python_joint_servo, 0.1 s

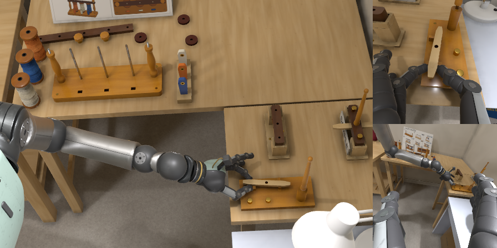R joints 23 53 -17 121 -61 33 124, 418 -78 291, -7 98 -20, 94 13 30, 126, tips 0 -75 145, 23 74 147, 0 74 147, -23 74 147. L joints -10 29 -3 110 -1 -44 124, 596 380 31, 82 16 -54, 18 -98 -1, 14, tips 0 12 144, 23 -79 145, 0 -19 148, -23 -79 145. Torso joints 720. Camera 660 -369 1492, -15 53 -83, 98 16 -8
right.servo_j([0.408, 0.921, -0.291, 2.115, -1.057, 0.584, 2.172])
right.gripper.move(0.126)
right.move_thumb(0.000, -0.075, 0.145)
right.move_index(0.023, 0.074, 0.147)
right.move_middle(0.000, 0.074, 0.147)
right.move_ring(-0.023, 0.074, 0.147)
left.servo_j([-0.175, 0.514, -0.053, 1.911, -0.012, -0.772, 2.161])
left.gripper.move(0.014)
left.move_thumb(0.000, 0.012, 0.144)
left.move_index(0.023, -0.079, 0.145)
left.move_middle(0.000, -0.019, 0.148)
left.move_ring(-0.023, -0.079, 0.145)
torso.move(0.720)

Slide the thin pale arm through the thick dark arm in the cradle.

right.servo_j([0.407, 0.922, -0.290, 2.115, -1.057, 0.585, 2.171])
left.servo_j([-0.178, 0.431, 0.016, 1.933, -0.066, -0.789, 2.092])
left.gripper.move(0.000)
left.move_thumb(0.000, 0.003, 0.140)
left.move_middle(0.000, 0.004, 0.139)
